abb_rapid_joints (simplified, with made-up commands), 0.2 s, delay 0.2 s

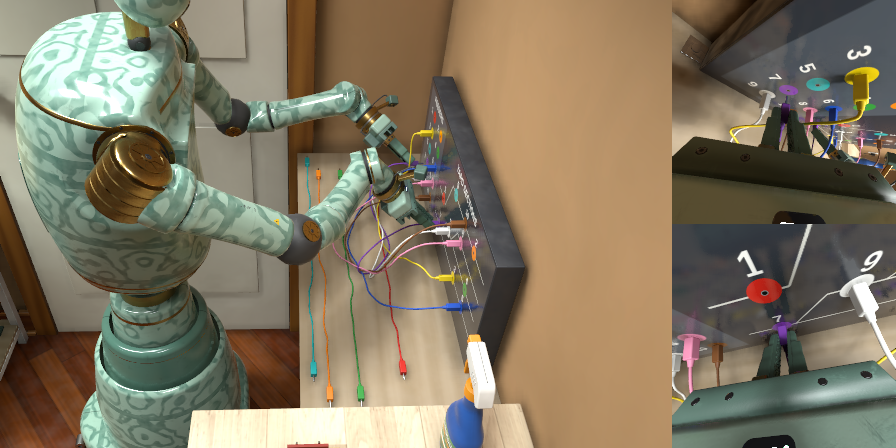R joints 60 -4 -70 62 29 -84 -84, 630 34 77, 71 -5 -70, -8 -100 -1, 11. L joints 28 21 -5 85 77 -66 -148, 623 233 105, 67 -54 -51, -2 -70 71, 11. Torso joints 328. Base. Camera 257 -1037 1026, 11 74 -66, 99 -12 4
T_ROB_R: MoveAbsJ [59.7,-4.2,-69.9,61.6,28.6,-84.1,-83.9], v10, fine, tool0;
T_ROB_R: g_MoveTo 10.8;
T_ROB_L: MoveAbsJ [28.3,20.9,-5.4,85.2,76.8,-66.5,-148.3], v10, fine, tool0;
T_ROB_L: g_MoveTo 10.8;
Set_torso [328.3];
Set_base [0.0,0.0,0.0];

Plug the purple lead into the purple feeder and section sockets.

T_ROB_R: MoveAbsJ [59.8,-4.3,-70.0,61.1,28.3,-83.5,-83.9], v10, fine, tool0;
T_ROB_R: g_MoveTo 0.1;
T_ROB_L: MoveAbsJ [29.8,20.6,-5.7,83.1,77.0,-66.2,-149.3], v50, fine, tool0;
T_ROB_L: g_MoveTo 0.0;
Set_base [-0.1,0.0,0.0];
